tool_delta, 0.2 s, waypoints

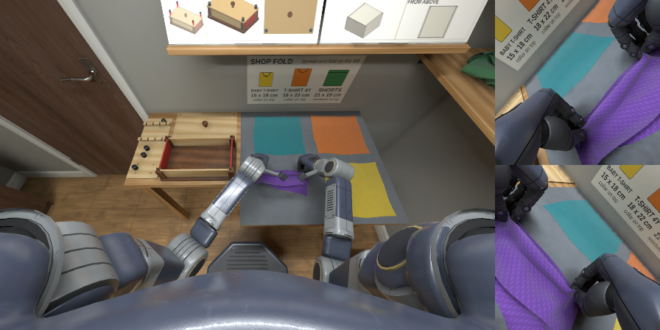R 240 705 368, 1 100 0, -29 1 96, 0, tips 10 50 120, 20 54 126, 2 57 127, -12 48 121, -28 50 109. L 61 704 370, 0 100 0, -30 0 -95, 0, tips 15 -37 126, 22 -51 126, 1 -51 126, -13 -47 122, -28 -49 110. Base. Head 0 60. Camera 724, 0 87 50, 100 0 0

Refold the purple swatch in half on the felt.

R500500500500500500500t509522487i500481491m503487494r500500500l500500500 L499500501t505459478i497523489m503512493r500500500l500500500 B500500500
